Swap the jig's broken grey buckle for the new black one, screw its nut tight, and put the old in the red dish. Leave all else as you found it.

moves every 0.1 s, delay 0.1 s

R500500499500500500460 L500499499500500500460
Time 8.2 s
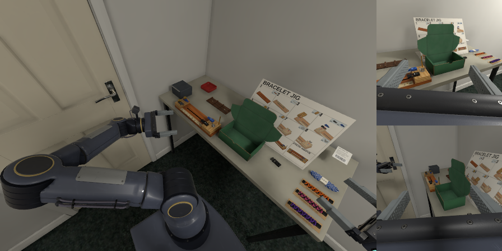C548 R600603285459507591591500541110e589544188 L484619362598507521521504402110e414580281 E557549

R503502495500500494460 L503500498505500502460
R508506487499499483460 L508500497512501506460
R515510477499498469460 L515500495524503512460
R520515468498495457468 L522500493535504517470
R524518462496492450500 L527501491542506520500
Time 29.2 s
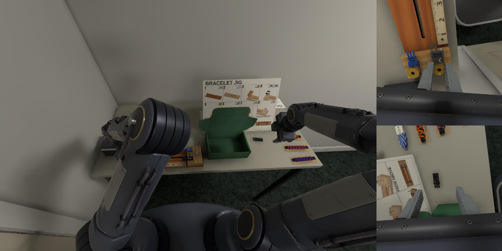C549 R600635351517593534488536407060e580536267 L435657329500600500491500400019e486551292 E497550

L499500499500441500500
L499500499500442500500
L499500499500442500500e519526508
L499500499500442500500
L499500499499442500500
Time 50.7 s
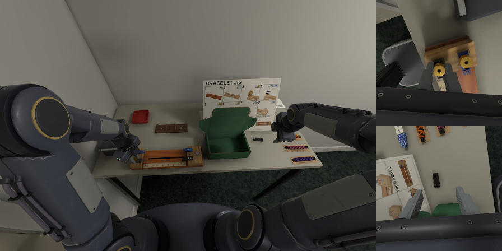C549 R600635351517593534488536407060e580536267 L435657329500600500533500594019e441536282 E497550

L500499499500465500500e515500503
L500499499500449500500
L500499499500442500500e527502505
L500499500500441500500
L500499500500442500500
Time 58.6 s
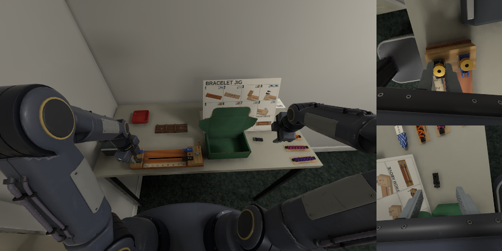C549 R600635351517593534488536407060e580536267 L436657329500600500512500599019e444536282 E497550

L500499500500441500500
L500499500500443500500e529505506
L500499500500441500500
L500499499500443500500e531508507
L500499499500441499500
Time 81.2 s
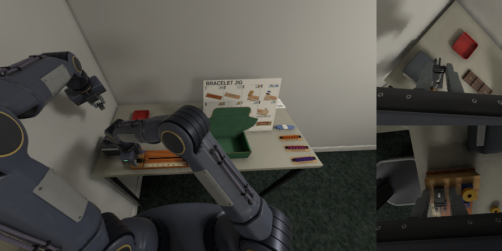C549 R437660329500600500495500600034e498562299 L404603368486592537576486563023e433534272 E497550

R507466498501480500500
R513472499500466500500
R517483500499455500500
R519493500499449500500e524495516
R519498499500448500500e523498517
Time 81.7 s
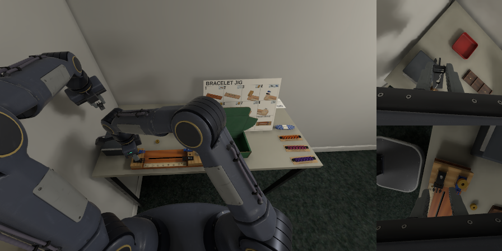C549 R441646329500600500452500588034e506555300 L404603367486592537576486563023e433534272 E497550

R519499499500447500500
R518500499500447500500
R518500500500447500500
R519500500500447500500
R519500499499448500500
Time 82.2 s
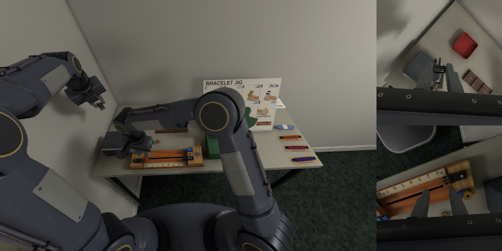C549 R450646330500600500401500512034e518554307 L404603367486592537576486563023e433534272 E497550

R519500499499448500500
R518500500500447500500e522505515
R518500501500446500500e522507515
R517500501500448500500e520507514
R516500502500447500500e519508513
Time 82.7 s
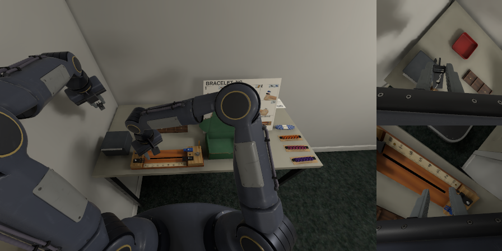C549 R459646330500600500433500426034e529556314 L404603367486592537576486563023e433534272 E497550

R515500503500447500500e518509513
R513501504500447500500e516511513
R512500506500447500500e515512513
R510500507500448500500e513513512
R508500509500448500500e511514512
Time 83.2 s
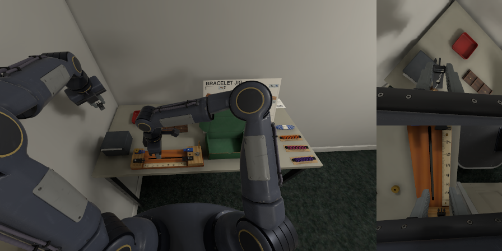C549 R466647332500600500522500403034e539561321 L404603367486592537576486563023e433534272 E497550

R506500511500447500500e510515513
R504500513500447500500e507517513
R500500515500448500500e504519513
R496500520500447500500
R491500525500447500500
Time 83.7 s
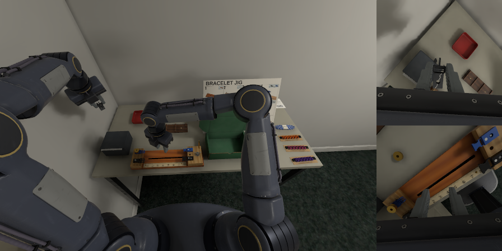C549 R468647339500600500592500461034e543569327 L404603367486592537576486563023e433534272 E497550

R486500529500447501500
R482500532500447501500
R480502534501447500500
R480506534501447500500e472529507
R483513528501455500500
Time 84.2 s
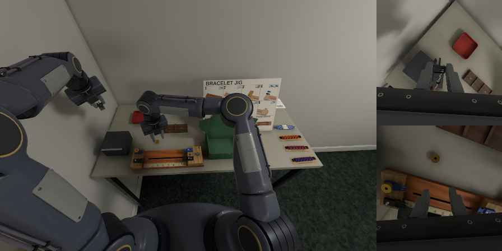C549 R461648354500600499586500552034e535581333 L404603367486592537576486563023e433534271 E497550

R491520518500472501500
R496518508501486501500
R500509502
hold
R501500499500500500500
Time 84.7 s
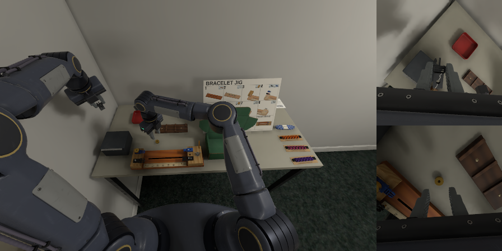C550 R455655363500600500553500585034e528590334 L404603367486592537576486563023e433534271 E497550

hold
hold
R500509499
R500518500
R500523500
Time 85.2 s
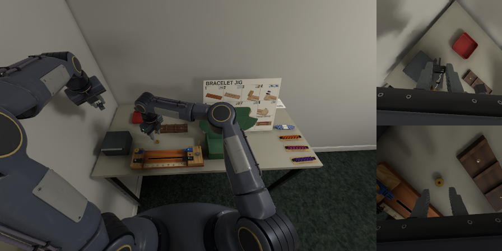C549 R455658363500600500553500585034e528591335 L404603367486592537576486563023e433534271 E497550

R500522500
R500520499
R501516499
R501514499
R501512499e501510502
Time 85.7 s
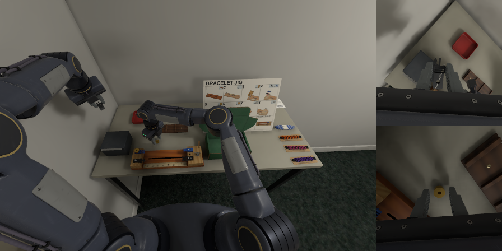C550 R455668363500600500553500585034e527596336 L404603367486592537576486563023e433534271 E497550

R501507499
hold
R501499499
hold
R501499499500500500466
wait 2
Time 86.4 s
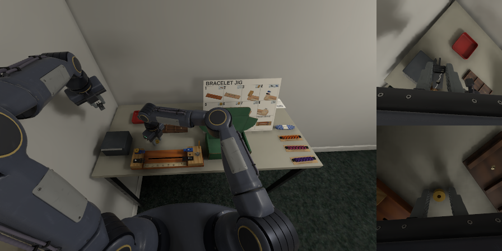C550 R455671363500600500553500585034e527598336 L404603367486592537576486563023e433534271 E497550

hold
hold
hold
R501497499
R501484500
R501469499
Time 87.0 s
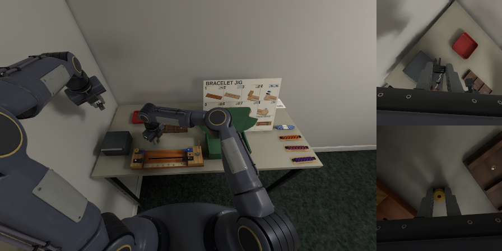C550 R455671363500600500553500585019e527598336 L404603367486592537576486563023e433534271 E497550

R500456498
R498450494500499500500
R489455479500496500500e494480492
R480466463500493500500e489484491
R472480449500491500500e483488490
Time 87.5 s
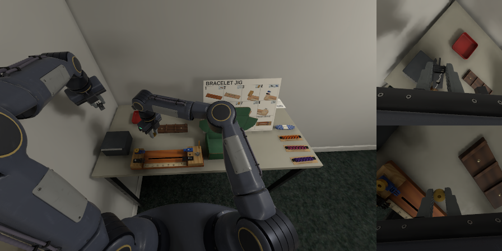C550 R453651360500600500551500586019e527588333 L404603367486592537576486563023e433534271 E497550

R470492443500490500500e479493490
R471503445500490500500
R473509449500491500500
R483517466500494500500
R492521484
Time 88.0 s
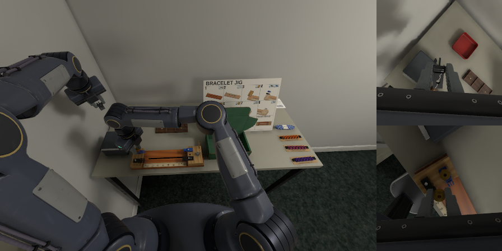C549 R438648333501600500536499593019e516584328 L404603367486592537576486563023e433534272 E497550

R499515496
R501506499
R501500499
R501499499
R501499499
